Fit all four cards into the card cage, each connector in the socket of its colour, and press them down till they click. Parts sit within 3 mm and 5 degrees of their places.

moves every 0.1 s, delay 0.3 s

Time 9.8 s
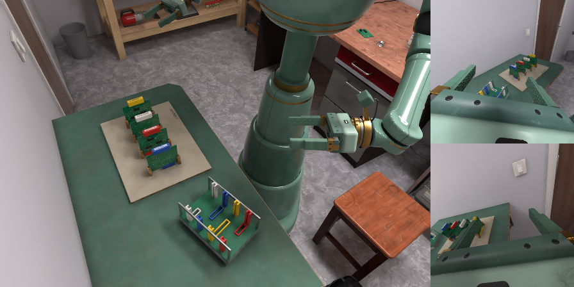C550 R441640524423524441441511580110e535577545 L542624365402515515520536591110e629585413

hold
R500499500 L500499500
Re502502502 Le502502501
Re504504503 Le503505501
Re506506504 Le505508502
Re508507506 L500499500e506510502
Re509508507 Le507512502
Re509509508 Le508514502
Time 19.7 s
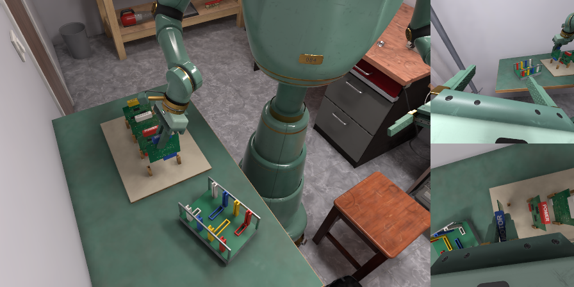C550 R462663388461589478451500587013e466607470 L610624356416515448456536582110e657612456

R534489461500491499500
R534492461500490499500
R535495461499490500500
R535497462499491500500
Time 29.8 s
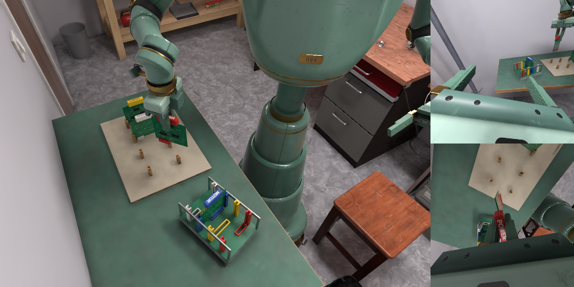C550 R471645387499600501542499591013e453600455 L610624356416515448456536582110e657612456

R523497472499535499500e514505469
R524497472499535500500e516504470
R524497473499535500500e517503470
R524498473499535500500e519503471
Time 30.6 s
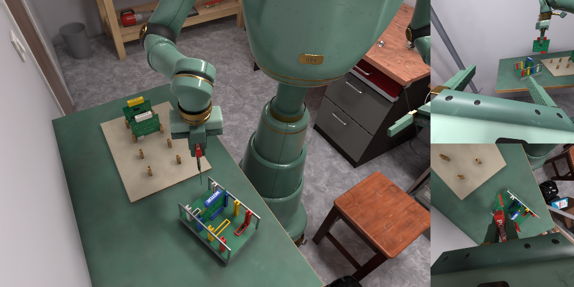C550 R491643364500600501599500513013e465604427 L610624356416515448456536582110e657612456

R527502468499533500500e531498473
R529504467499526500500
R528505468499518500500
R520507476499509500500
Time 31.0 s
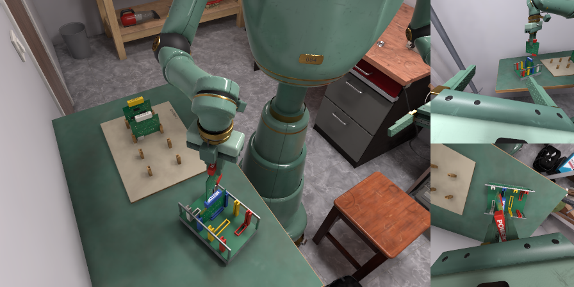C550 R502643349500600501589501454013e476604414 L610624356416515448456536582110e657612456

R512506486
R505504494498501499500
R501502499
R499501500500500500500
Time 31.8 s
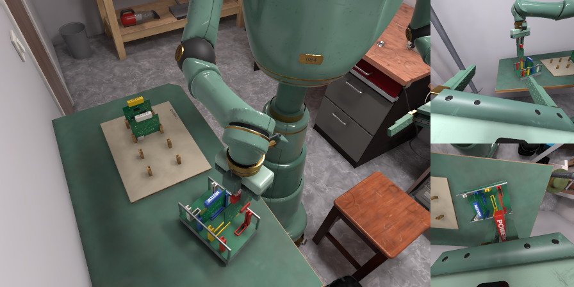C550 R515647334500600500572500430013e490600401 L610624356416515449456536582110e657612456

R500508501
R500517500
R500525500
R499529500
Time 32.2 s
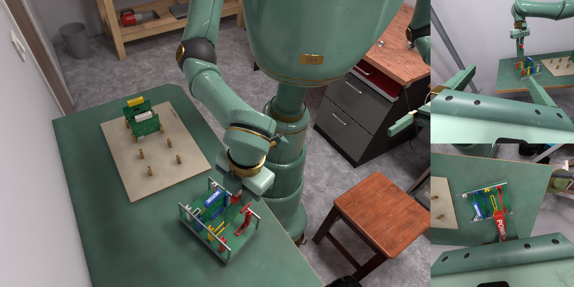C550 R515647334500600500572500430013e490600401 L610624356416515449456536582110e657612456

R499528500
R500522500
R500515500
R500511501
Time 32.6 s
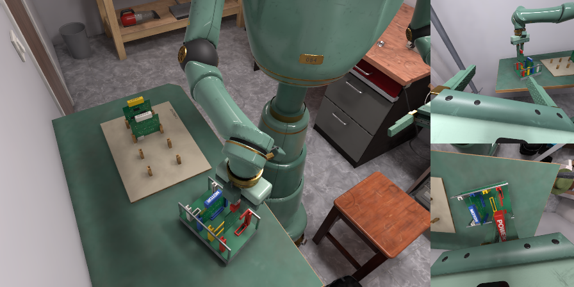C550 R515657334500600501572501430013e491601402 L610624356416515448456536582110e657612456

R500509501
R500507500
hold
R500500500
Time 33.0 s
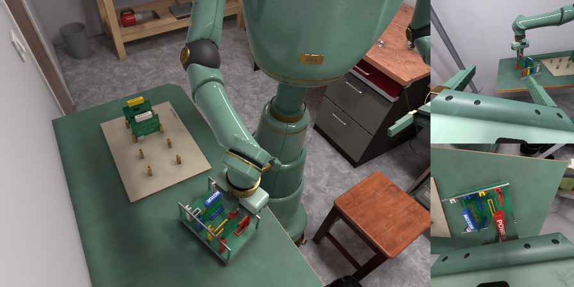C550 R515665334500600500572500431013e493602402 L610624356416515449456536582110e657612456

hold
hold
R500504500
R500510500
R500517500
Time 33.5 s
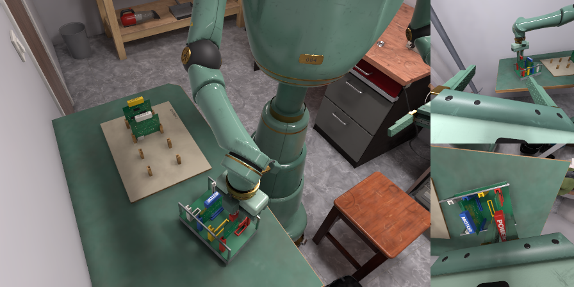C550 R515667334500600500572500431013e493602402 L610624356416515449456536582110e657612456

R500521500
R500520500
R499517500
R499519500
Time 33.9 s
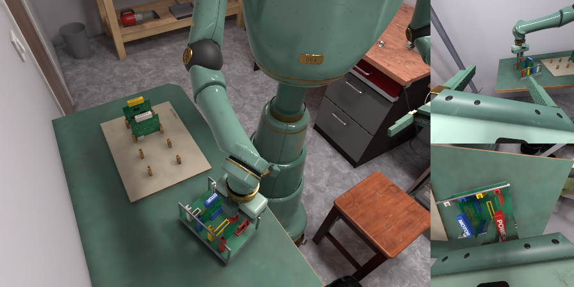C550 R515672334500600500572500431013e494602402 L610624356416515448456536582110e657612456

R499517500
R499512500
R499512500
hold
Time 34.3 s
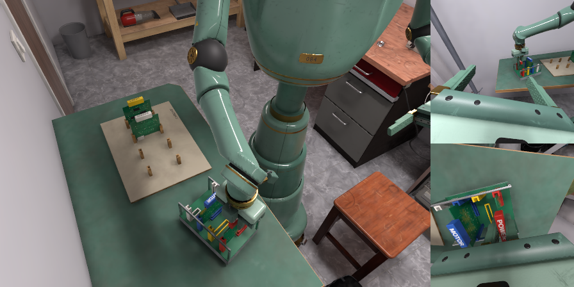C550 R515678334500600500572500431013e497601400 L610624356416515448456536582110e657612456

hold
R499506501
R499501501500500501515
R500500500
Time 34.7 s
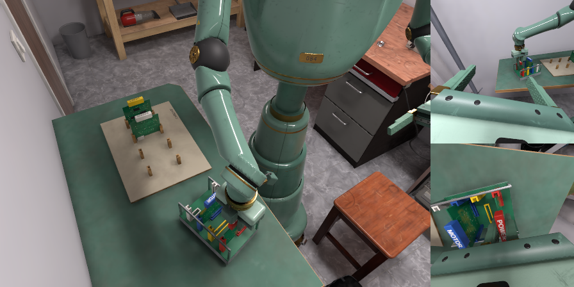C550 R515679334500600500572500431013e498600399 L610624357416514448456537582110e656612456

hold
hold
R500498501
R500496500
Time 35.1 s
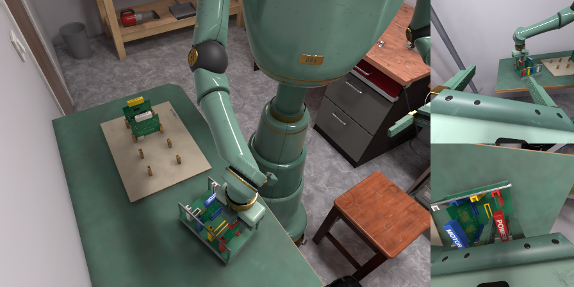C550 R515679334499600501572501431028e497601400 L610624355416515448456536582110e657612456

R500490500
R500477501
R499466503
R493466509e483504509
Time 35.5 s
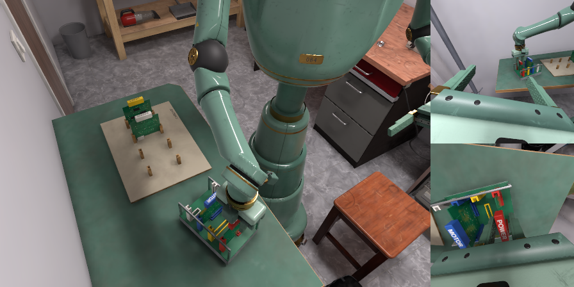C550 R515678334499600500572501431028e497601400 L610624356416515449456536582110e657612456

R488472517501499500500e478507515
R479480528501493501500
R472488538500485502500
R470492541500477503500
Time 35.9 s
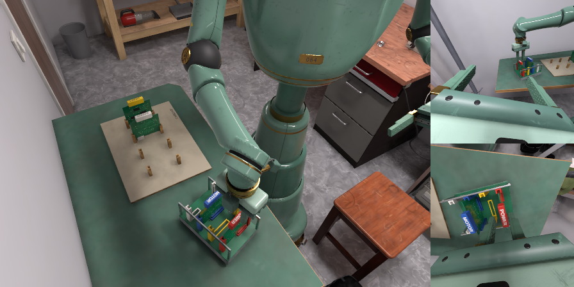C550 R514666336499600500572500431028e492603404 L610624356416515449456536582110e657612456

R471495539500470505512
R473497536500467506500
R475499534501466506500
R475499533502465506500
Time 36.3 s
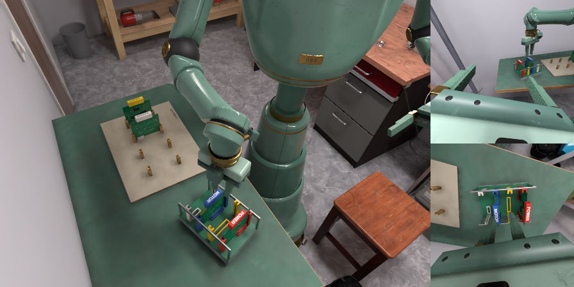C550 R503659350497600498585502447028e478607418 L610624356415515449456536582110e657612456

R474499533502465507500
R474500533503466507500
R475501533503466507500
R476501533503466508500
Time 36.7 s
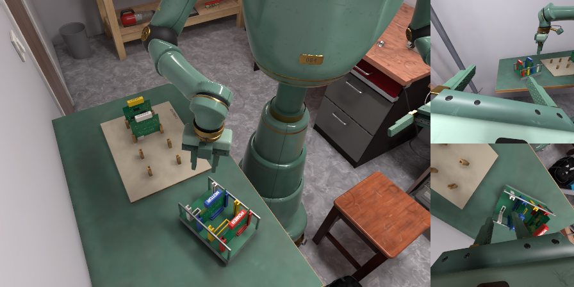C550 R492658365489599494599510495040e463604431 L610624356415515449456536582110e657612456

R475501533504467508500
R475501533505467508500
R475501532506467509500
R475502532506467509500
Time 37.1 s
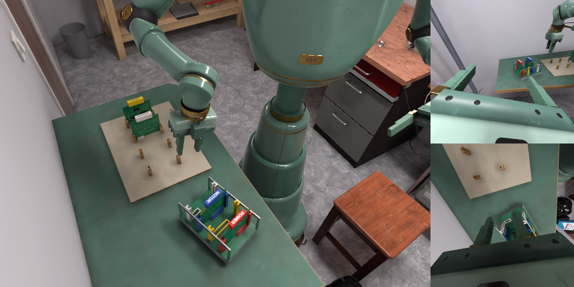C550 R481658379482598490587521546040e450596443 L610624356415515449456536582110e657612456

R475503532506467509500
R476503533507467510500
R476503533507468510500
R475503532508468510500
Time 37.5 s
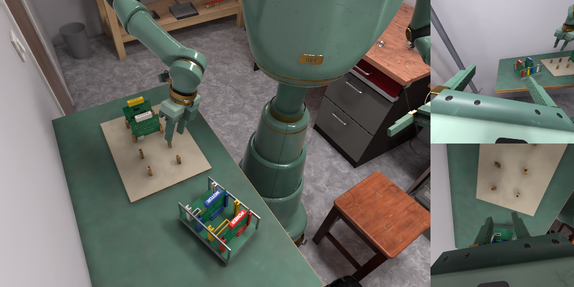C550 R470658394475596487550524583040e439583453 L610624356415515449456536582110e657612456

R475504532509469511500
R474506535509470511500
R473507537508472510500
R472510537507479508500
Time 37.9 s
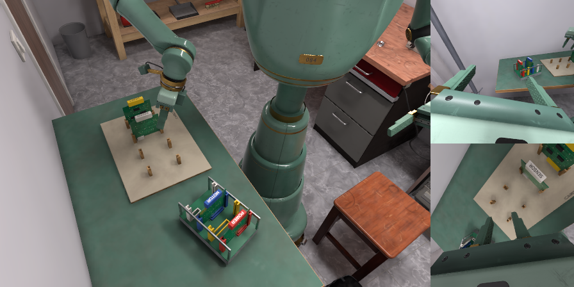C550 R460660408468593483500518598040e433569458 L610624356416515449456536582110e657612456

R474512535505486505500
R482512525502493503500
R490510514
R496507506
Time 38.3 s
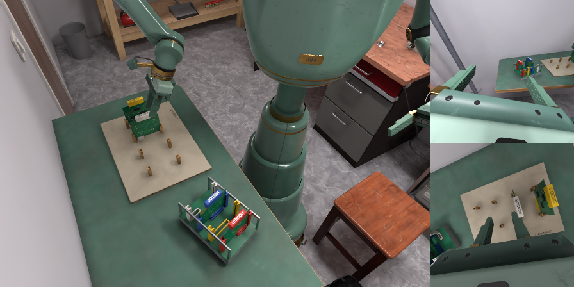C550 R448663424462590480459503591040e430558461 L610624356416515449456536582110e657612456

hold
hold
hold
R500500500
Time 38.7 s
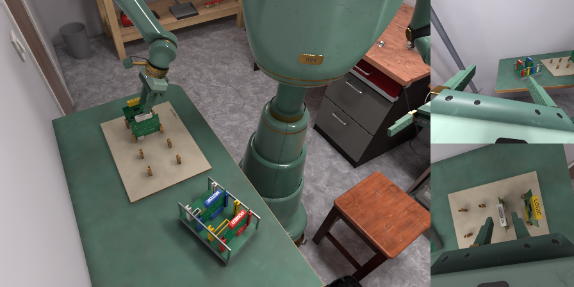C550 R443668431461590479453500588040e430557462 L610624356416515449456536582110e657612456

R500501500
R499504499
R497508498
R494517496
R492525495
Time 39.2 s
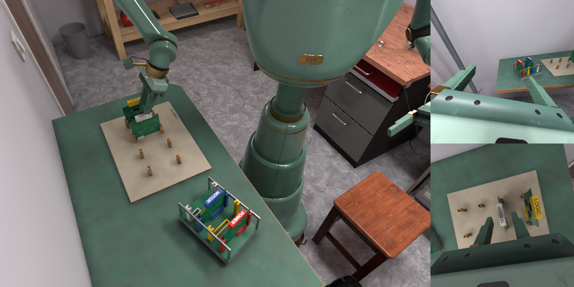C550 R443668431461590479454500589040e430558462 L610624356416515449456536582110e657612456

R492525495
R493521496500500500492
R496514498
R498507499
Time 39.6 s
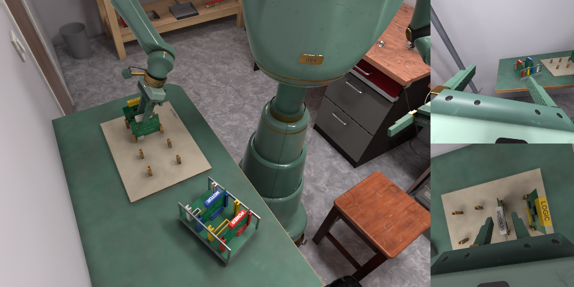C550 R440675430461590479454500589040e432564463 L610624356416515449456536582110e657612456

hold
hold
R500500500500500500468
hold
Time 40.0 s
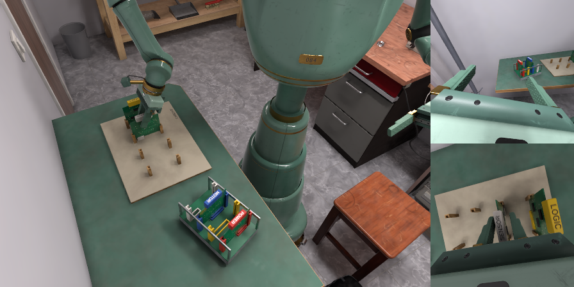C550 R438682428461590480454500589032e434569463 L610624356416515449456536582110e657612456

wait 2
R500499500
R500496500
R500491500
R500480500
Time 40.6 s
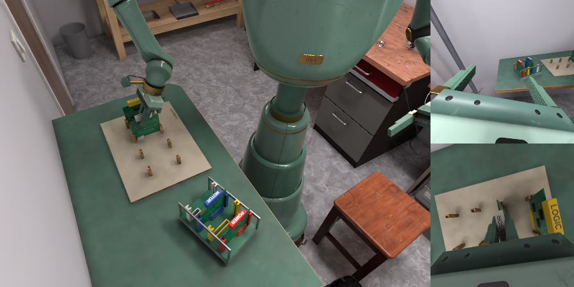C550 R438682428461590479454500589013e434569463 L610624356416515449456536582110e657612456

R502469498
R508467490
R514469480500499500500
R520471470500498500500
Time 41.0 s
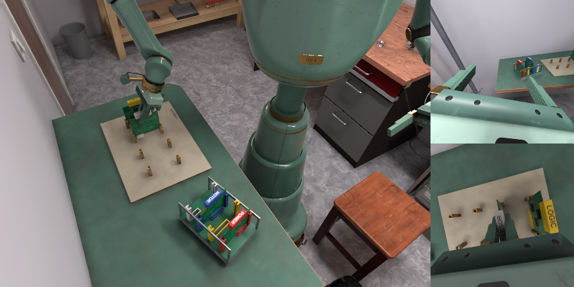C550 R438678428461590479454500589013e432565463 L610624356416515448456536582110e657612456

R524473465500497500500
R526475462500495500500
R527477461500494500500
R528478461500494500500
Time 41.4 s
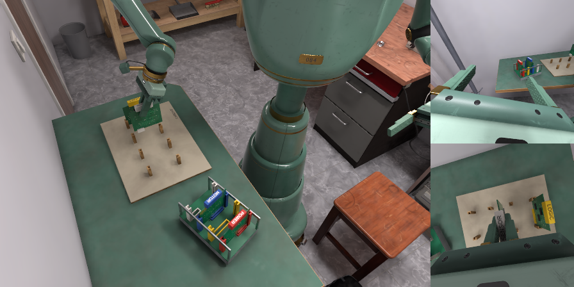C550 R444664420461590479452500588013e430558460 L610624356416515448456536582110e657612456

R528479461500494500500
R528481460500494500500
R528482459499494500500
R528483459499494500500
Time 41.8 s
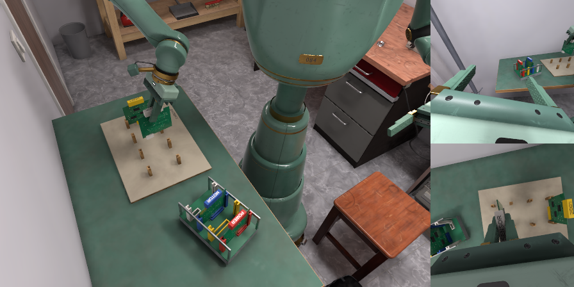C550 R455653404463590476446500584013e431564457 L610624356416515448456536582110e657612456

R529483459500494500500
R530485459500494500500
R530488459499494500500
R530491458499494500500
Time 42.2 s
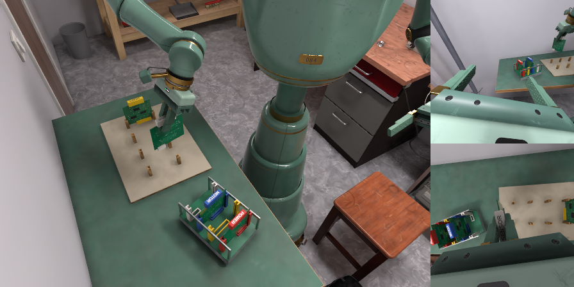C550 R467646386465590473438500579013e436577449 L610624356416515448456536582110e657612456

R529495459500494500500
R526502463500496499500
R522509470499498499500
R514513481
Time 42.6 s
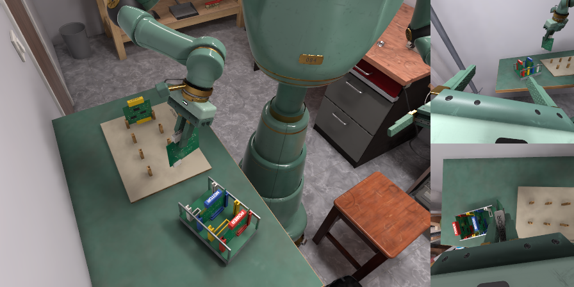C550 R480640368468590470431499573013e446590434 L610624356416515448456536582110e657612456

R506514492
R501510499
R500505501
hold
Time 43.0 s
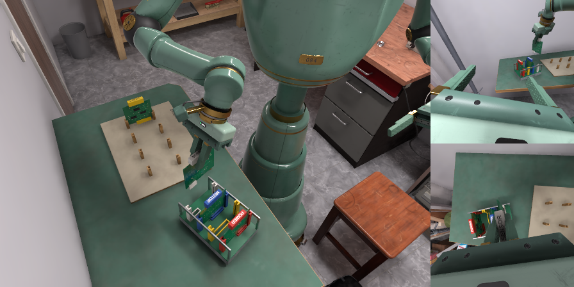C550 R490644354470590469428500570013e456596423 L610624355416515448456536582110e657612456

hold
hold
R500503500
R500508500
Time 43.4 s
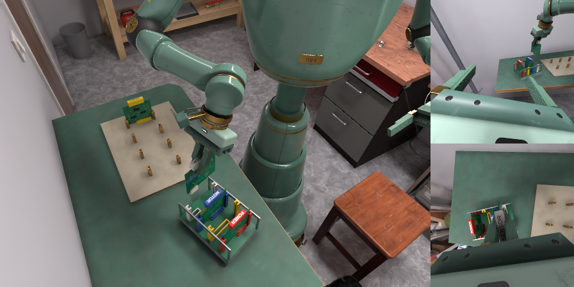C550 R490646354470590469428500570013e457597423 L610624356416515449456536582110e657612456

R500517500
R499524500
R499527500
R500527500
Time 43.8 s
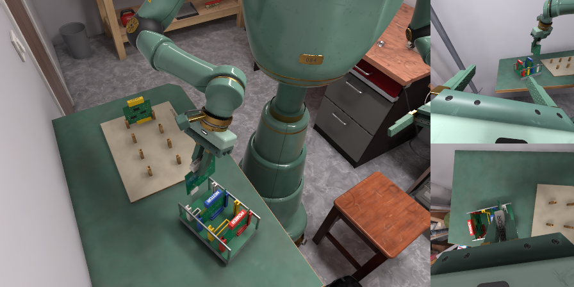C550 R490648354470590469428500570013e458597424 L610624356416515449456536582110e657612456

R500521500
R500515501
R500511501
R500509501
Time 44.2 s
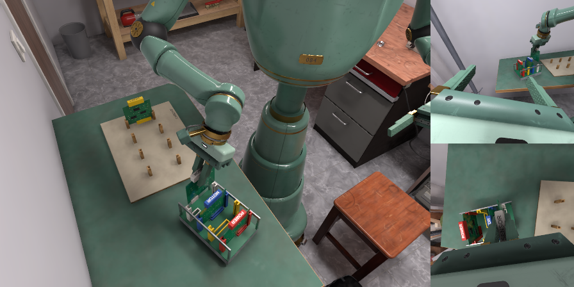C550 R490660353470590469429500570013e460599424 L610624356416515448456536582110e657612456

R500506500
R500503500
hold
hold
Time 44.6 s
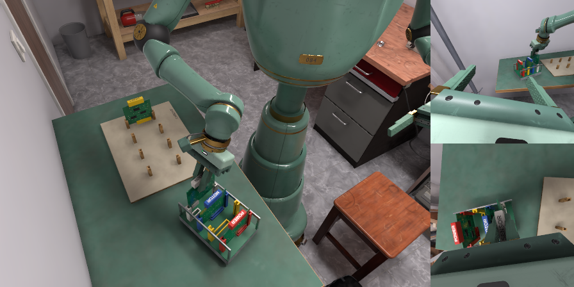C550 R490666353470590469428500570013e461600425 L610624356416515449456536582110e657612456

R500504500
R500509500
R500516500
R500522500
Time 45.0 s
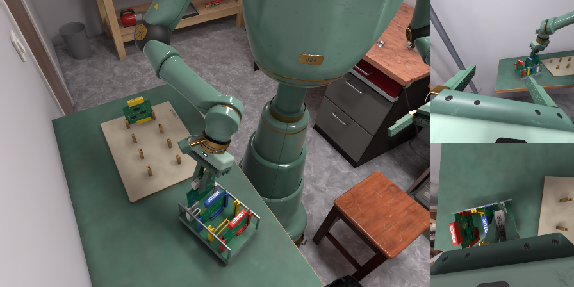C550 R490666353470590469428500570013e461601425 L610624356416515449456536582110e657612456

R500520500
R500517500
R499518500
R499517500
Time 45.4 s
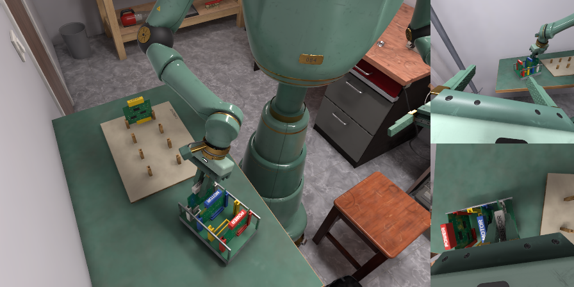C550 R490673353470590469428500570013e463602424 L610624356416515449456536582110e657612456

R499512500
R499512500
hold
hold
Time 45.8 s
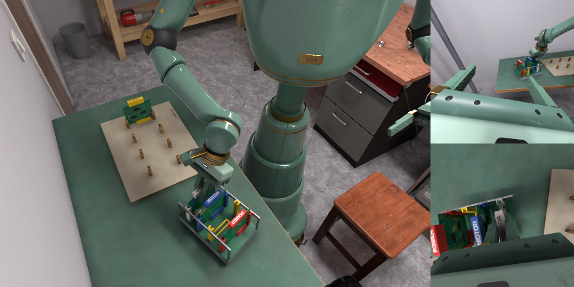C550 R490678353470590469428500570013e465603424 L610624356416515449456536582110e657612456

R499506500
R499502500501500500515
R499501500
hold
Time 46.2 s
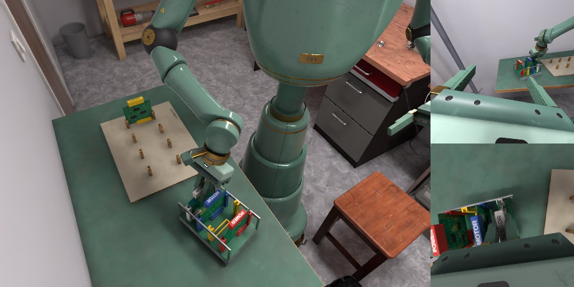C550 R490678354469590468428500570013e465603424 L610624356416514448456537582110e657612456

R500498501
R500498501
R500495500
R500490500
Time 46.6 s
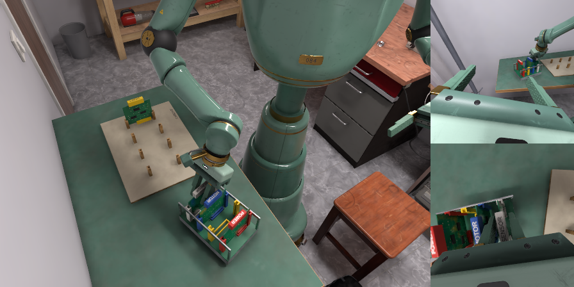C550 R490678353469590469428500570028e465603424 L610624355416515448456536582110e657612456

R500477500
R499466501
R495466508
R489472516
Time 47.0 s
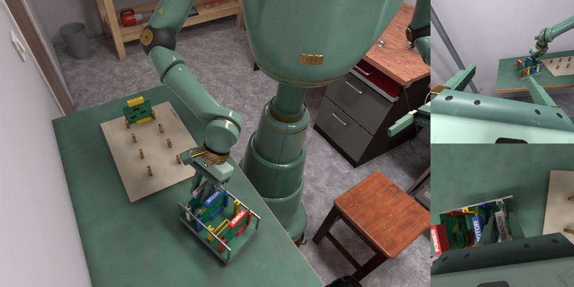C550 R490676353469590469428500570028e464603424 L610624356416515449456536582110e657612456

R481480529501501499500
R474487539502502497500
R472492545503503495500
R471495547504504494512
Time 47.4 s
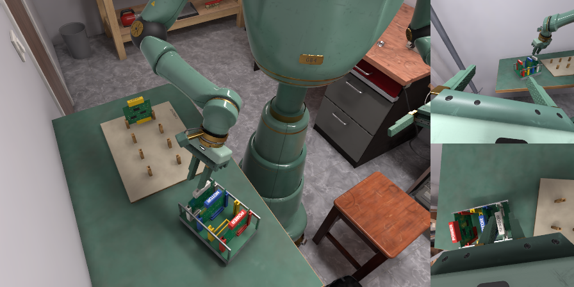C550 R487662357470590469428500570028e457599428 L610624356416515449456536582110e657612456

R471497547504505494500
R472499546505506493500
R472500546505506493500
R471501547505506493500
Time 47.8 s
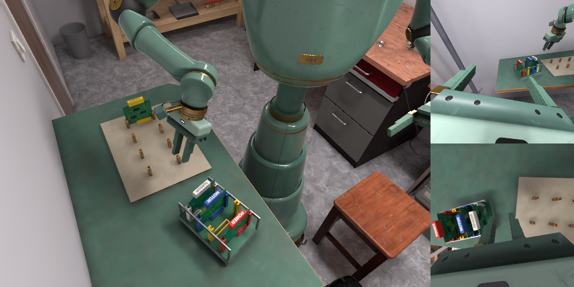C550 R476658375474593473431502572030e443588442 L610624356415515449456536582110e657612456

R471501547506505493500
R471502547506505494500
R472503546505506494500
R472504546505506494500
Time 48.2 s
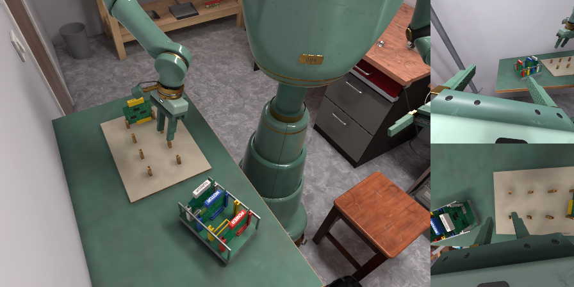C550 R464658395482596481438504578040e433569454 L610624356415515449456536582110e657612456

R471504546506505494500
R472505546506505494500
R472507546505506494500
R472509545505505495500
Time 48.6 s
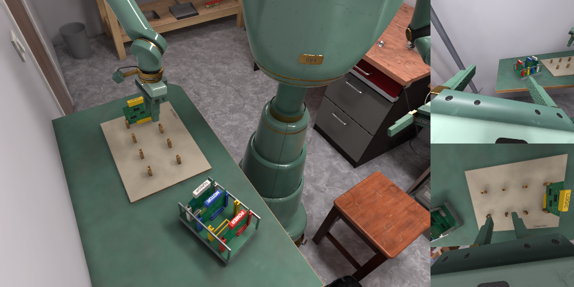C550 R451659416490599489445503583040e429549458 L610624356416515449456536582110e657612456

R474511541504503497500
R477513537503502498500
R484512526
R491510514
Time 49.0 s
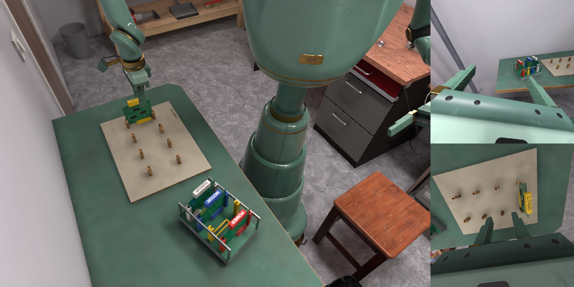C550 R439662436498600498452501588040e428539458 L610624356416515449456536582110e657612456

R497507506
R500503501
hold
R500500500
